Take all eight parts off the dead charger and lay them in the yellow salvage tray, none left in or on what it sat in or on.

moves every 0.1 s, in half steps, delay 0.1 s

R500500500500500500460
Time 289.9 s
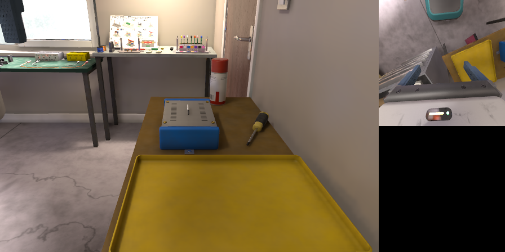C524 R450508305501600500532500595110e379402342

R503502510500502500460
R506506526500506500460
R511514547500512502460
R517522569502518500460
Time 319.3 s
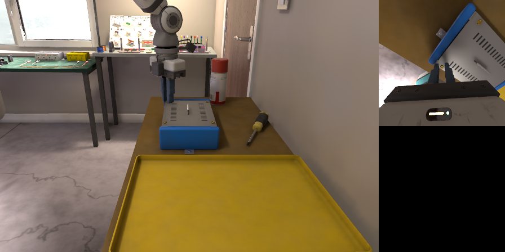C524 R483566443501600501569500428014e424447404

hold
hold
hold
R500500500500494500500
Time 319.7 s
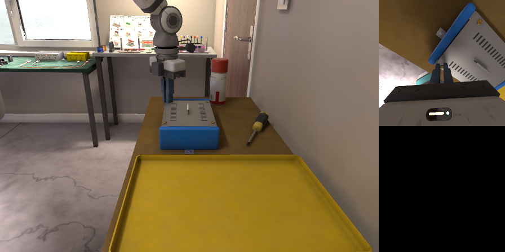C524 R484566443501600501569500428008e424447404

R500500500500468500500
R500500500500438500500
R500498500500412500500
R500498500500396500500
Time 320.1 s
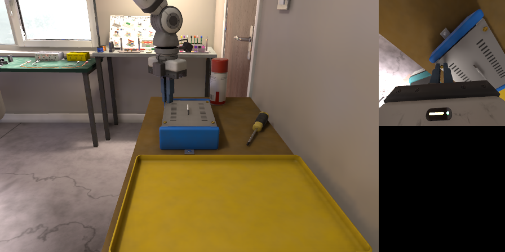C524 R484566443501600501584500445008e424447404

R500498500500388500500
R500498500500386500500
R500498500500386500500
R500498500500386500500
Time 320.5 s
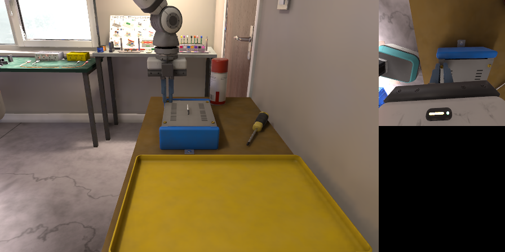C524 R484566443501600500598499521008e424447404

R500498500500386500500
R500498500500386500500
R500498500500386500500
R500498500500386500500
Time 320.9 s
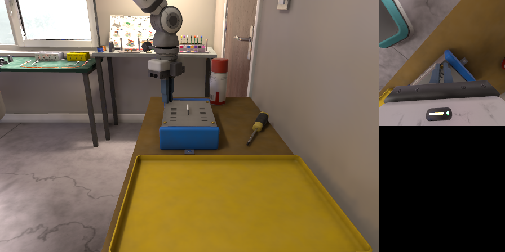C524 R483566443500600500551499586008e424447404

R500498500500386500500
R500498502500384500500
R500498502500384500500
R500498502502386500500
